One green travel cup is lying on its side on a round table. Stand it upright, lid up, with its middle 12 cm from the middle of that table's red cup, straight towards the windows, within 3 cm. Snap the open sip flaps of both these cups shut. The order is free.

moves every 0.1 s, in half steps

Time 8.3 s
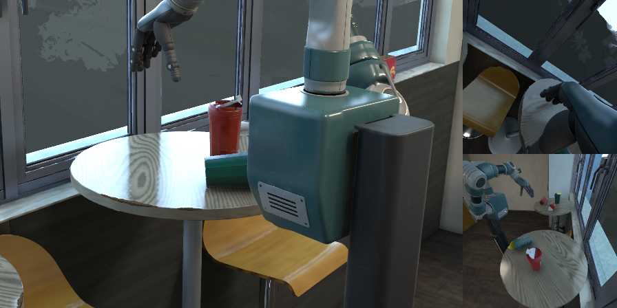C517 R469572603501600500430500571096t515488623i521606624m504606625r487607622l472604602e544524645

R500500496
R507502509500502500500
R519508529499504502500
R536518557496510505500
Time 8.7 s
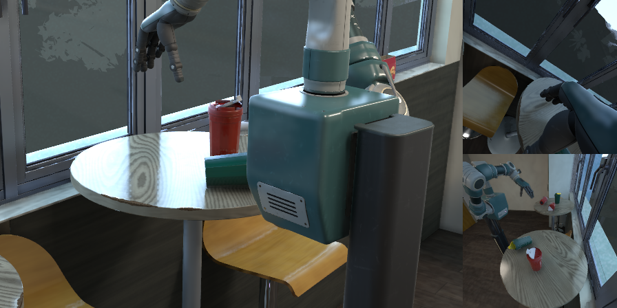C517 R471573607500600500431500573096t515488623i521606624m504606625r487607622l472604602e547525647

R548528579493518506500
R555536590491526507500
R557540591490528509500e584542554
R554544588492526510500e586546549
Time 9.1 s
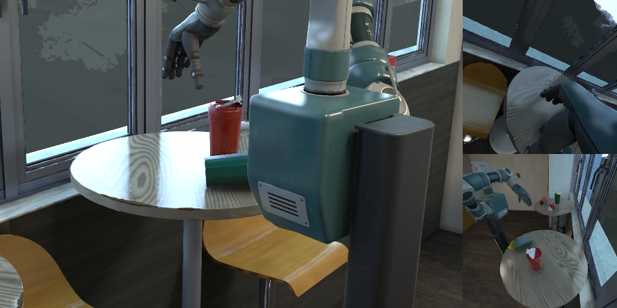C517 R481581626493600493445502583096t515488623i521606624m504606625r487607622l472604602e561533659

R552546585493526508500e586552544
R552550585493526508500e583560541
R552554585493526508500e584566537
R551558584492526510500e583568530
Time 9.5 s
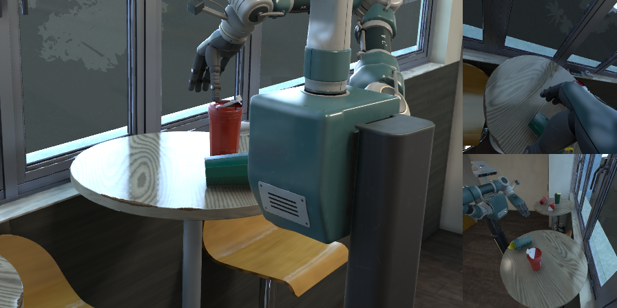C517 R492591643485598489460504592096t515488623i521606624m504606625r487607622l472604602e578544667

R549562582490526509500e581574523
R547566577490528509500e580574516
R546572574490530509500e574574510
R543576566489532511500e568568503
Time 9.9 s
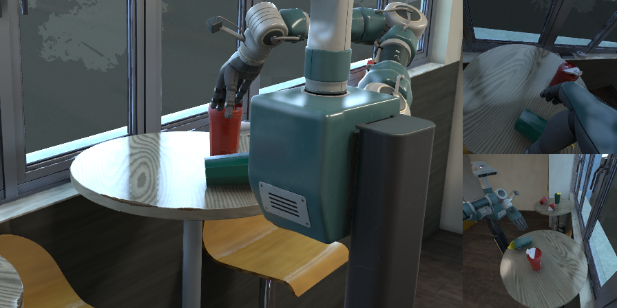C517 R501605660476596485479510597096t515488623i521606624m504606625r487607622l472604602e594559671

R537582560489534511500
R527580541493528508500
R515568523496516505500
R504542506499506502500
